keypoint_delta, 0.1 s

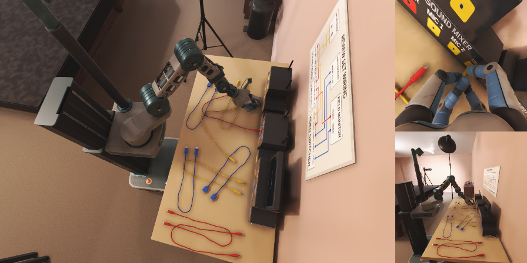R 226 1035 569, 72 68 -14, -19 0 -98, 0, tips 0 -8 157, 31 0 158, 0 6 155, 11 0 139. Base. Camera 1064, -9 92 38, 100 10 0

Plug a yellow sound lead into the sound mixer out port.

R506503497500500499500500499t500504497i500500500m500489492r493500507 B500500500
